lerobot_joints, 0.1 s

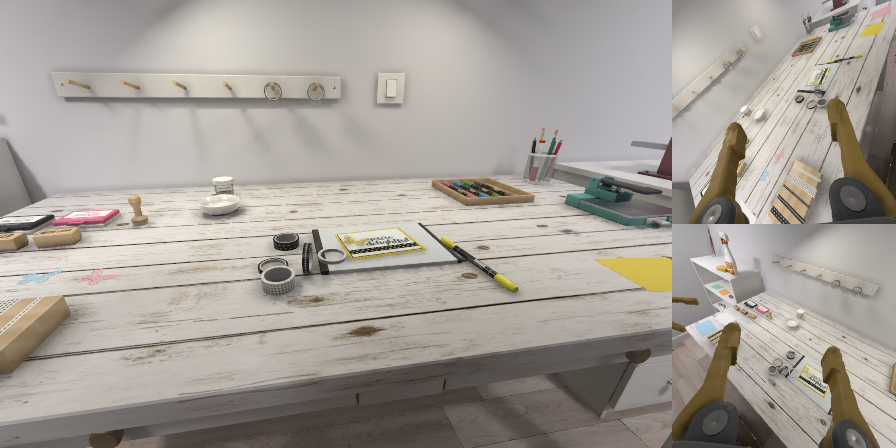R joints 154 63 58 133 80 32 62, 437 -134 438, 73 59 -34, 56 -80 -19, 100. L joints 144 102 47 136 -78 -31 152, 414 263 294, 68 -67 -29, -73 -63 -24, 100. Torso joints 329. Camera 179 -15 249, 91 -15 -38, -17 -99 0
{"right_j1.pos": 153.7, "right_j2.pos": 62.5, "right_j3.pos": 58.3, "right_j4.pos": 133.2, "right_j5.pos": 80.1, "right_j6.pos": 32.2, "right_j7.pos": 62.0, "right_grip.pos": 100, "left_j1.pos": 143.7, "left_j2.pos": 102.3, "left_j3.pos": 47.1, "left_j4.pos": 136.3, "left_j5.pos": -77.5, "left_j6.pos": -31.1, "left_j7.pos": 152.5, "left_grip.pos": 100, "t1.pos": 329.1}

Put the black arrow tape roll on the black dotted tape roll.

{"right_j1.pos": 147.3, "right_j2.pos": 61.3, "right_j3.pos": 55.6, "right_j4.pos": 131.6, "right_j5.pos": 77.0, "right_j6.pos": 25.4, "right_j7.pos": 56.2, "right_grip.pos": 100, "left_j1.pos": 143.7, "left_j2.pos": 102.2, "left_j3.pos": 47.1, "left_j4.pos": 136.2, "left_j5.pos": -77.3, "left_j6.pos": -31.1, "left_j7.pos": 152.3, "left_grip.pos": 100, "t1.pos": 329.0}
